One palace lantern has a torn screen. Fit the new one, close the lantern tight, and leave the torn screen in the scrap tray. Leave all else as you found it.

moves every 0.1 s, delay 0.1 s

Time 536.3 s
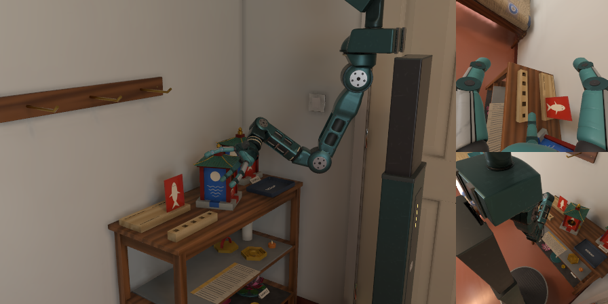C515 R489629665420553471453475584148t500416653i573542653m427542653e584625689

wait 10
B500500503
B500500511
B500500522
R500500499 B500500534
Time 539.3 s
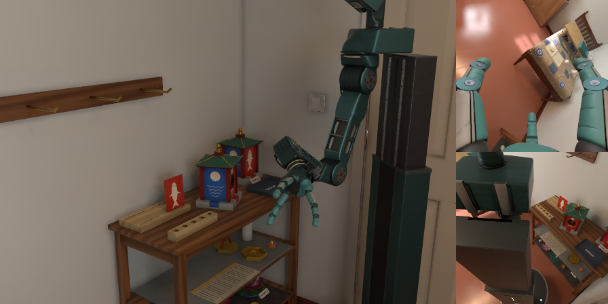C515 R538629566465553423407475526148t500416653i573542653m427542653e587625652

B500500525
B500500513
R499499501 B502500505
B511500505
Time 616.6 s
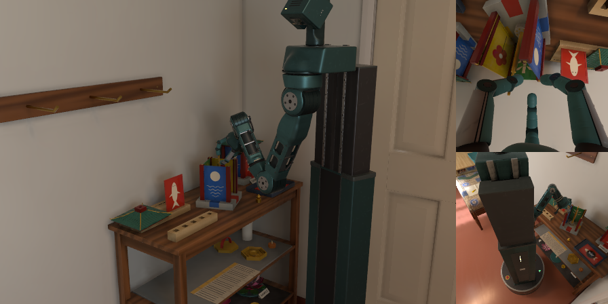C515 R488635734448575541422478441036t500474652i522513652m477513652e535638666

R446504491490474480500
R446504491491473481500
R445505491491473481500
R447505491491474482500
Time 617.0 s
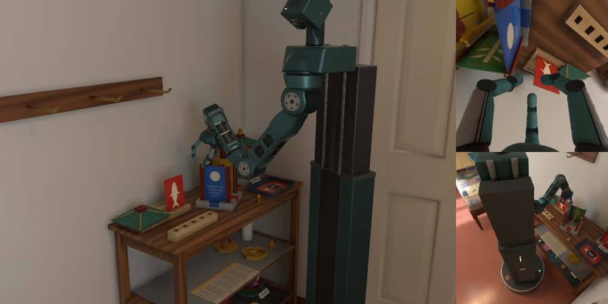C515 R465637730463592510445487417036t500474652i522513652m477513652e517627676

R449505491491476483500
R453504491492478484500
R460504493493481486500
R469504495495485489500
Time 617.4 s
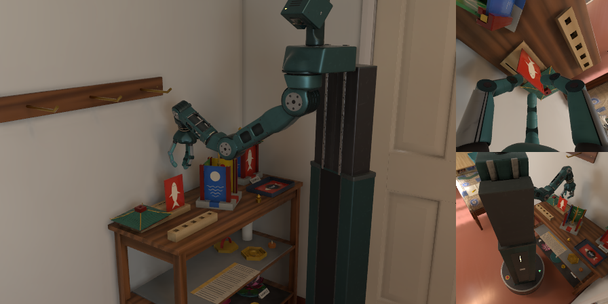C515 R445639725489599488473485405036t500474652i522513652m477513652e499609681

R480507497497490494500
R488508497499495498500
hold
R499501500500500500500
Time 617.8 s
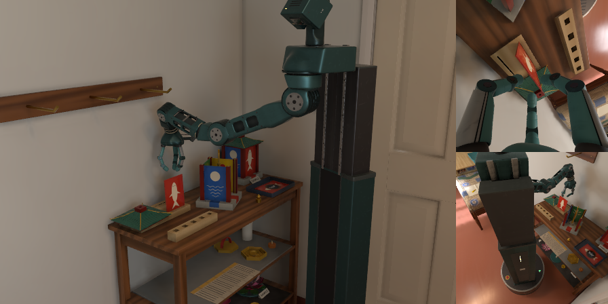C515 R437642724499598483485483403036t500474652i522513652m477513652e490595683

R501501501500500500500
hold
R500502500t500504500i497498500m503498500
R499507500t500503499i497498499m503498499
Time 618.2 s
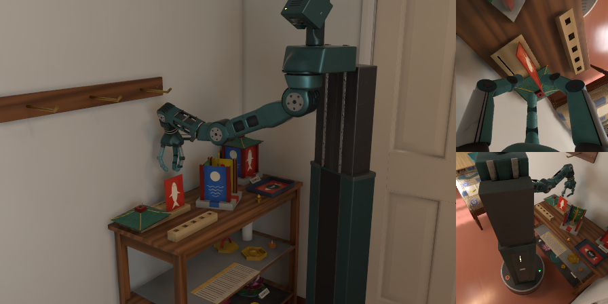C515 R437642724499599483485483403036t500474652i522513652m477513652e490595683

R499513499t500501500i499500500m501500500
R499519499t500501500i499500500m501500500
R500522499500499500500t500506498i492496497m508496497
R500520500t500503500i498499500m502499500
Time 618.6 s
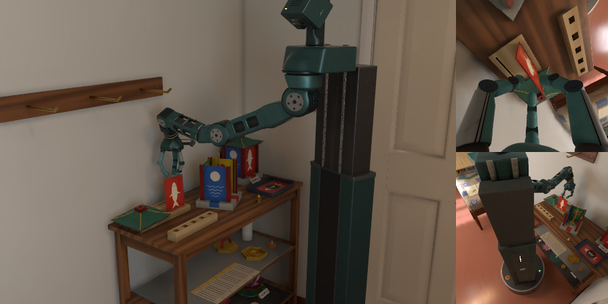C515 R437648724499598483485483403031t500477652i520512652m479512652e490596682

R500514500t500505499i494497498m506497498
Rt500498502i503502502m497502502
R500501500t500498501i502501501m498501501
Rt500498501
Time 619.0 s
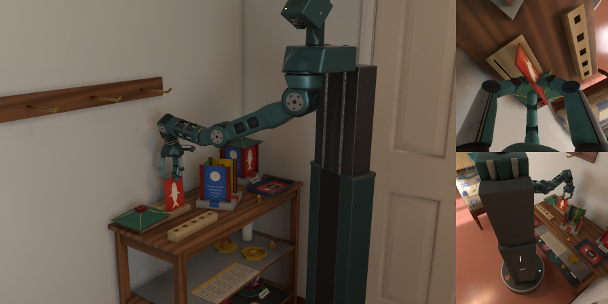C515 R437653724500598483485483403022t500480652i517510651m483510651e491597682

R500500500
Rt500504500i497498501m503499501
Rt500505500
Rt500505500i496498500m504498500
Rt500505500i495497500m505497500
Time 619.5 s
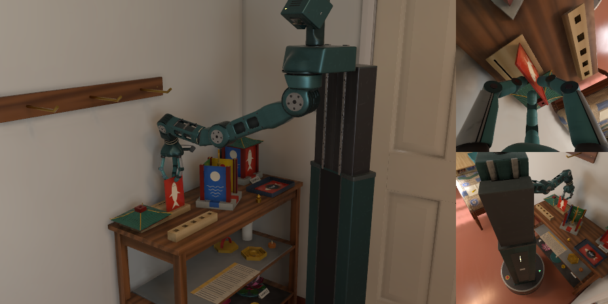C515 R437653724499599483485483403020t500482653i516509653m483510653e491597682

Rt500505500i495497500m505497500
Rt500505500i495497500m505497500
Rt500505500i495497500m505497500
Rt500505500i495497500m505497500
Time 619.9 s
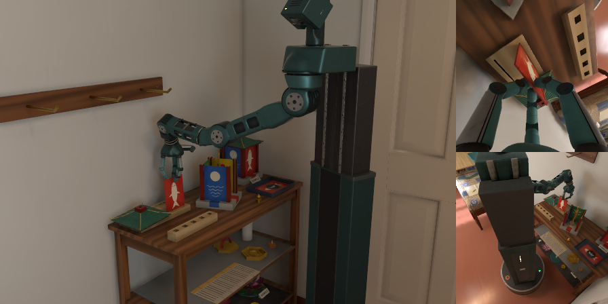C515 R437653724499599483485483403009t500488653i511506653m489507653e491597682

Rt500500499i499499499m505497499
Rt500499499m506497499
Rt500506497i491495495m507496496
Rt500513494i483490490m513492491
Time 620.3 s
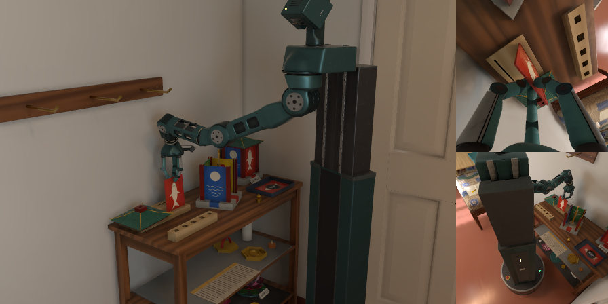C515 R437653724499599483485483403005t500489652i511507654m493504653e491597682

Rt500518491i476486484m519489485
hold
R500498500
R500495500
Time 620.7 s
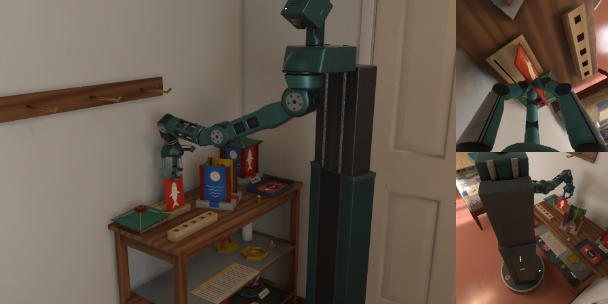C515 R437653724500598483485483403000t500493651i510506653m494503652e491597682

R499490500
R499484500
R499480501
R500483501
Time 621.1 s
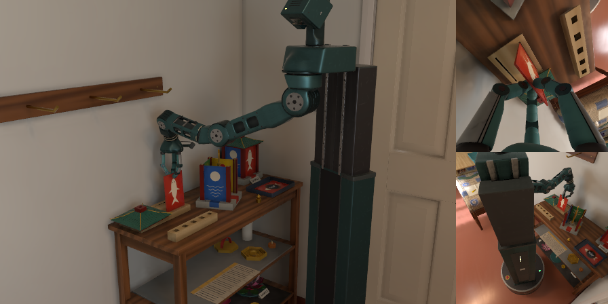C515 R437648724499599483486483403000t500493651i510506653m494503652e491596682

R500489500
R500495500
hold
R500500500
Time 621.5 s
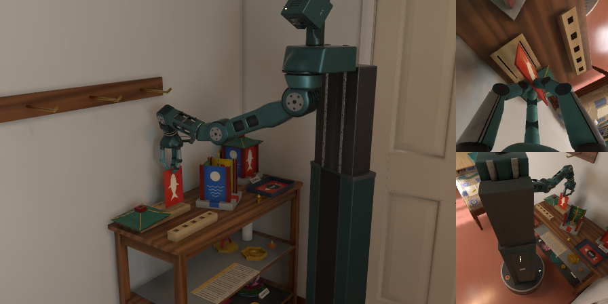C515 R437644724499599483485483403000t500493651i510506653m494503652e490595683

hold
R501499499
R504495497
R507494500502499503500
R507499514505497508500
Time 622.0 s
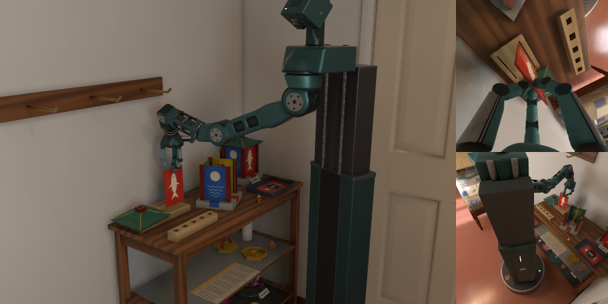C515 R438643724499599483486483402000t500493651i510506653m494503652e490595682

R509502527505493510500
R520493532500488504500
R528484530495486497500
R524483522495489495500
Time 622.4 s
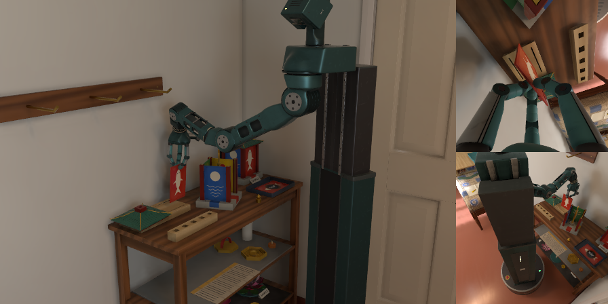C515 R444641734493599486500485401000t500493651i510506653m494503652e497603685

R516490512497493496500
R507496504
hold
R500500500500500500500
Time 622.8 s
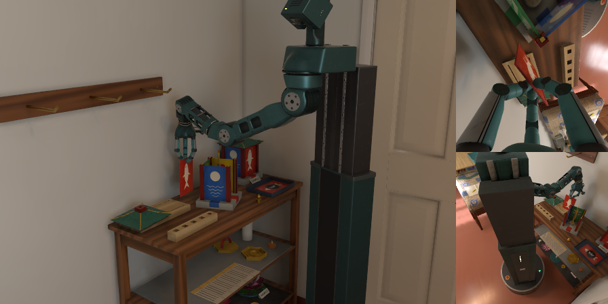C515 R450637739499598481508481402000t500493651i510506653m494503652e499599691

hold
R500498500
R500493500e500493500
R500485500e500484500
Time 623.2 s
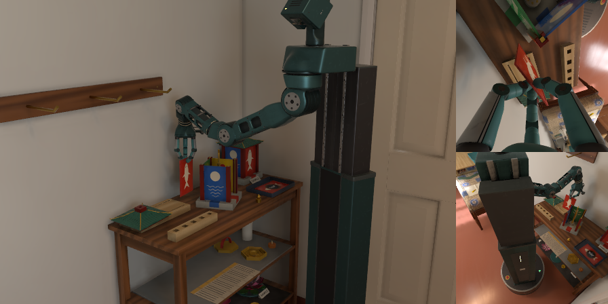C515 R450637739499598481508481402000t500493651i510506653m494503652e499599691

R500478500e500478500
R500474499e499476501
R500473500e499476501
R500476500e500477501
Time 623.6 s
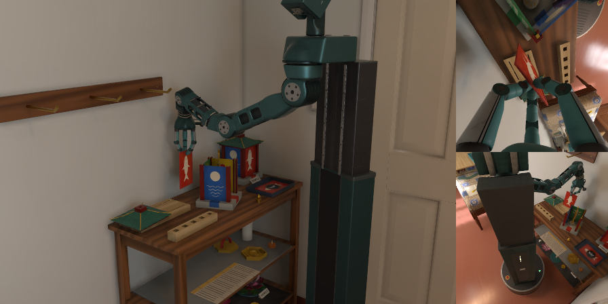C515 R450627739498598481508481402000t500493651i510506653m494503652e499590692

R500480500e500479500
R500485499e501481499
hold
hold
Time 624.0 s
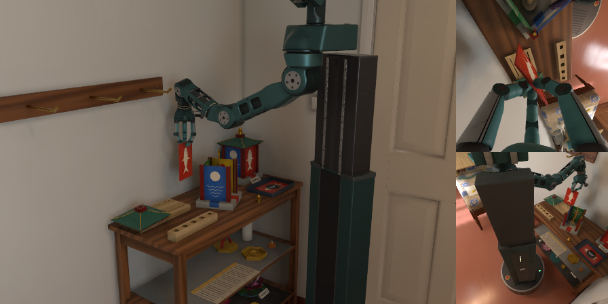C515 R450619739499598481508481402000t500493651i510506653m494503652e499581692

hold
R500498501
hold
hold
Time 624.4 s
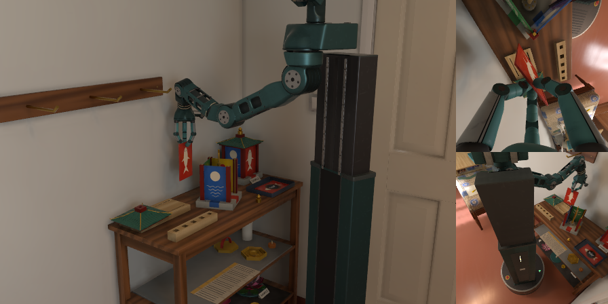C515 R450619739499598481508481402000t500493651i510506653m494503652e499581691

R503495503500499500500
R507488507
R514477515502499501500
R520467521504498502500
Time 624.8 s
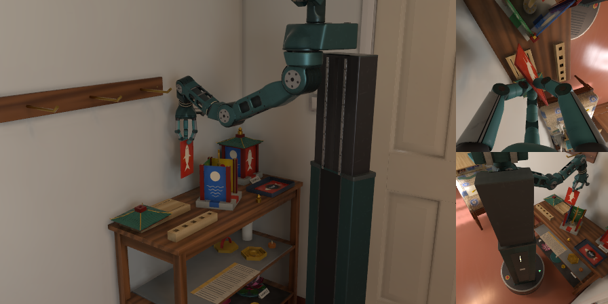C515 R452616741499598481509481402000t500493651i510506653m494503652e499580693

R525460526504497503500
R527458527504497503500
R527457528504498502500
R526457529504498502500
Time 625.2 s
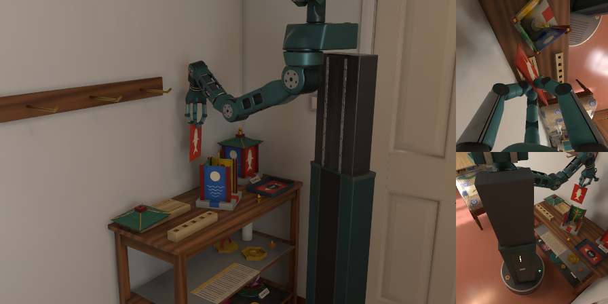C515 R462599752495599488513488402000t500493651i510506653m494503652e504577699

R526457529504497502500
R527457528504497503500
R528457528506497504500
R530460527507497504500
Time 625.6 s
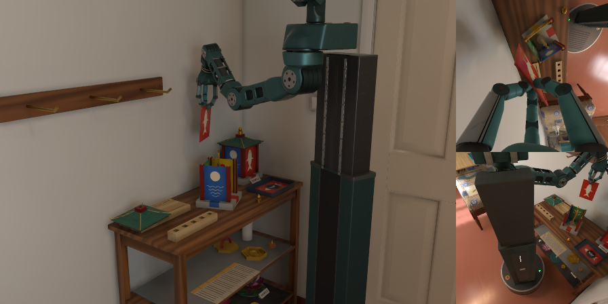C515 R474581764492599494517495402000t500493651i510506653m494503652e509567708

R536473519504497502500
R541490509500496500500
R535515495495496498500
R525536482491497496500
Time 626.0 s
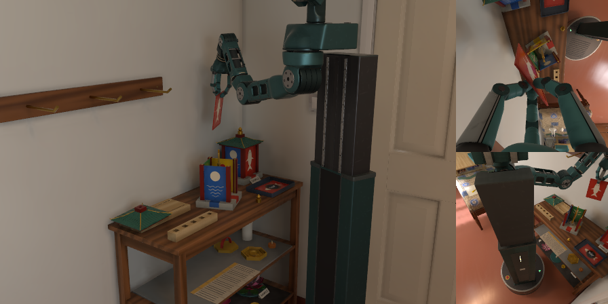C515 R489572771490599497522499403000t500493651i510506653m494503652e518563715

R517548474491498495500
R513549472492499496500
R512546472493499496500
R512542475494499497500
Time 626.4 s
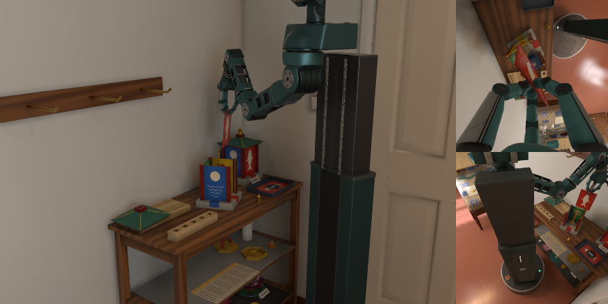C515 R497592760495599485524486404000t500493651i510506653m494503652e523578711

R509533482496499498500
R506522490497500499500
R502510496
R500503499
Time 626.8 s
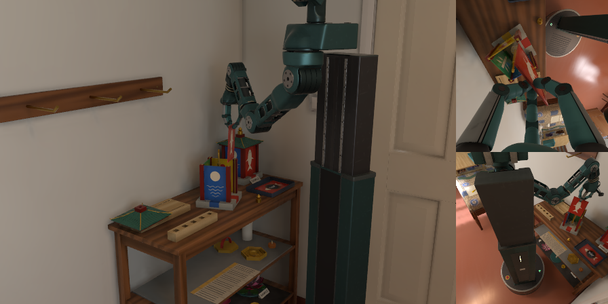C515 R500604753498598479525480405000t500493651i510506653m494503652e526590705

hold
hold
R500499500500500498500
R500499500501499496500
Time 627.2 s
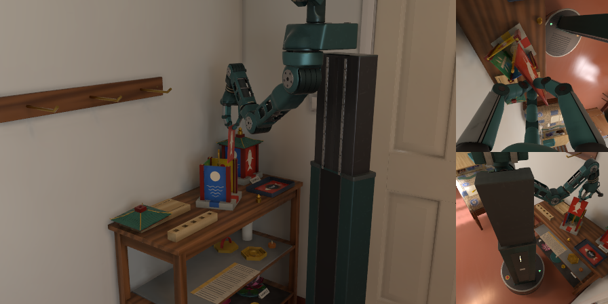C515 R500605753498598479525480405000t500493651i510506653m494503652e526590705

hold
hold
hold
hold
R501503501500501501500
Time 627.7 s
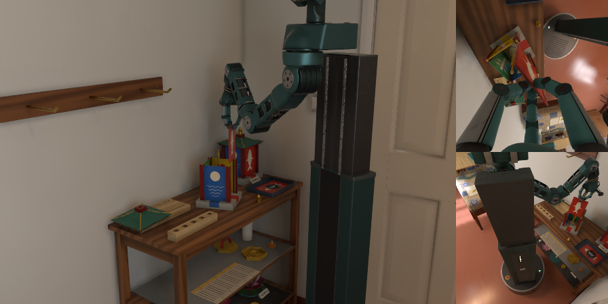C515 R500604753502598480525480405000t500493651i510506653m494503652e525590705

R501506501
R500506501
R500505501
R500505501501500500500
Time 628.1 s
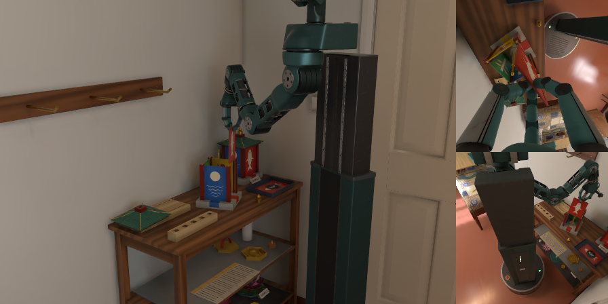C515 R500606753501598480524480405000t500493651i510506653m494503652e525591704

R501504501
R500504500502500500500
R500506498502500499500
R499508495503500499500
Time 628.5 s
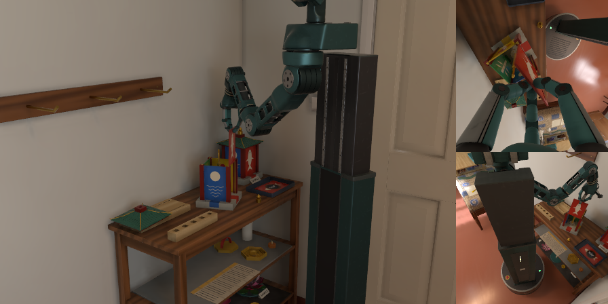C515 R500608754501598482524482405000t500493651i510506653m494503652e526592703

R498509494503500499500
R498509494
R499507496502500500500
R500504498
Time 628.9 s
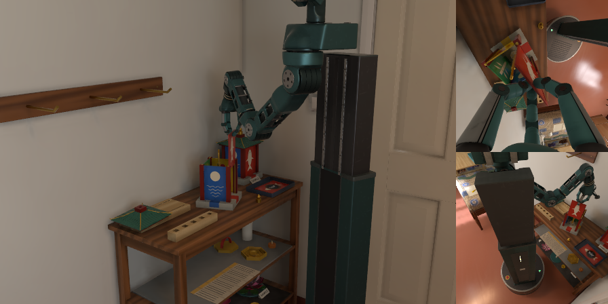C515 R500612751502599485524485404000t500493651i510506653m494503652e526596700

hold
hold
hold
R500506500
R500514500
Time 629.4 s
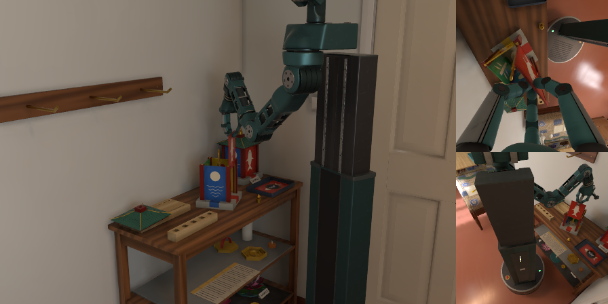C515 R500613751502599486524486404000t500493651i510506653m494503652e526597699

R500525499
R500534500
R500539500500500499500
R500540500
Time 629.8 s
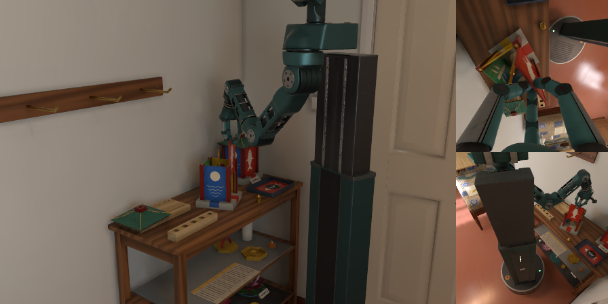C515 R499623751502599486524486404000t500493651i510506653m494503652e528601695

R499540500
R500538500
R500532499
R500524499
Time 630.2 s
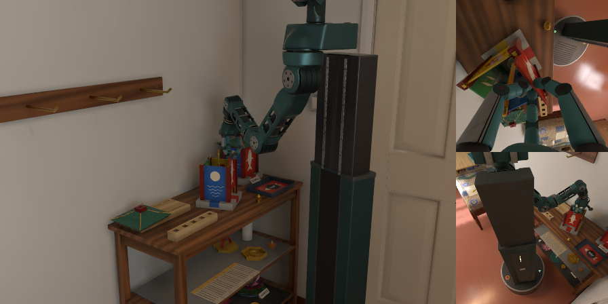C515 R499640751503599486524485404000t500493651i510506653m494503652e530607690

R500516500
R500510500
R500504500
hold
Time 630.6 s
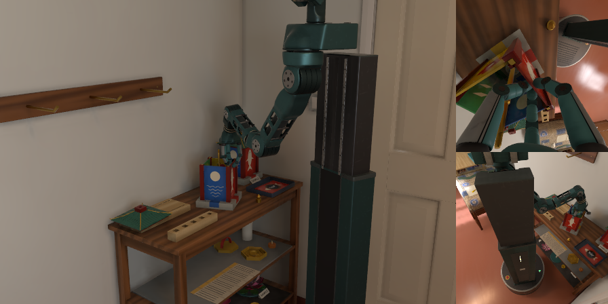C515 R499648751503599486524485404000t500493651i510506653m494503652e532609687

hold
Rt500512493i480488486m516491488
Rt500504497i489494493m507496494
Rt500494500i500500498m496502499
Rt500491501i504503499m492505501
Rt500490502i505503500m492505502
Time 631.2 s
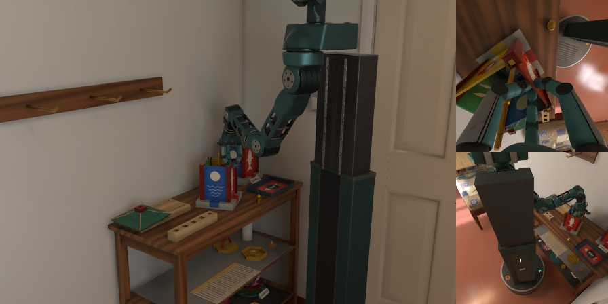C515 R499648751503599486524486404004t500491651i511506652m493504651e532609687

Rt500492502m492505502
Rt500498501i502501501m497502501
hold
Rm501499500
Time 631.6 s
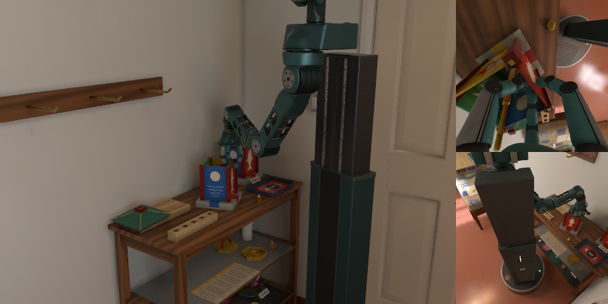C515 R499648751503599486524486404018t500482653i515509653m485509653e532609687

hold
hold
R500491500t500495500i504502500m496502500
R500481499t500489500i509505500m491505500
R499465497499503501500t500485500i513508500m486508500
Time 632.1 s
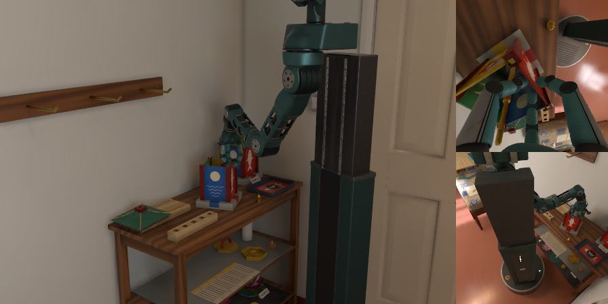C515 R499645751503599486524486404020t500481653i516509653m484509653e531609687

R498454493498506503500t500484500i515509500m485509500
R495456484497515508500
R493467474496523513500
R491483467495528516500
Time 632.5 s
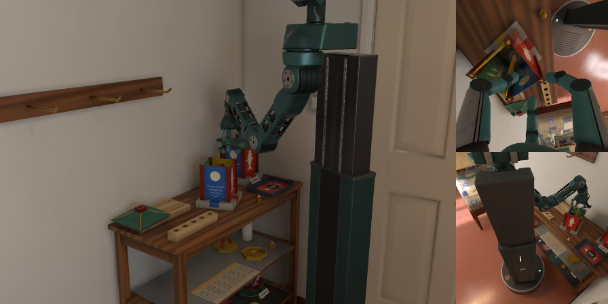C515 R497628746492598484510485402055t500464653i531518653m469518653e530606691

R491497465494530516500
R490508465493530516500
R490513465493530516500
R490516465494530516500
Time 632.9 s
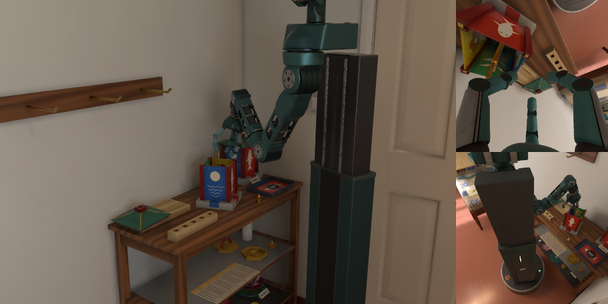C515 R492627732462592487472475407058t500463653i533519653m468519653e533613682

R489516466494529516500
R489516468494529517500
R488515469494530517500
R486515470492530516500
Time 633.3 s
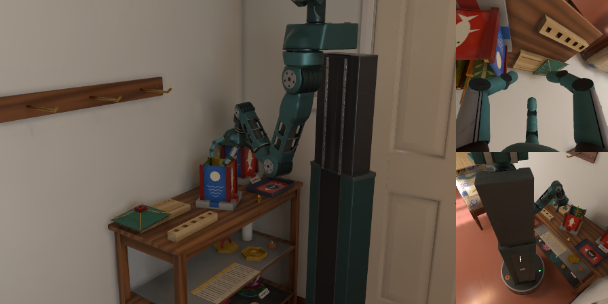C515 R487634718438579503444458429058t500463653i533519653m468519653e541622665

R483515471491529516500
R480516472490528516500
R477516473488528516500
R473516475487528516500
